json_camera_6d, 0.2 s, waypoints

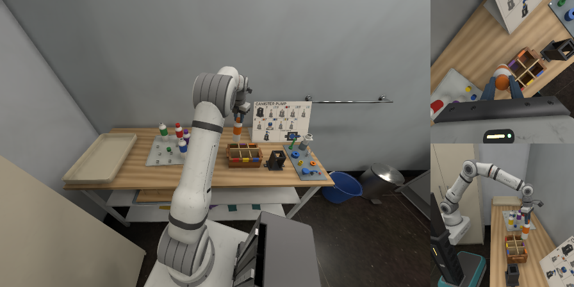R 139 -141 848, 11 63 77, 78 43 -46, 29. Base. Head -72 43. Camera 750, 0 -73 -68
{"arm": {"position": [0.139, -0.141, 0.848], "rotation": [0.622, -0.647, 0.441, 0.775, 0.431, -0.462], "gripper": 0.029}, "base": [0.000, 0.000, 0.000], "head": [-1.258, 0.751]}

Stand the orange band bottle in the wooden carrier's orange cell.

{"arm": {"position": [0.190, -0.129, 0.829], "rotation": [0.623, -0.646, 0.441, 0.774, 0.427, -0.468], "gripper": 0.000}, "base": [0.000, 0.000, 0.000], "head": [-1.255, 0.752]}
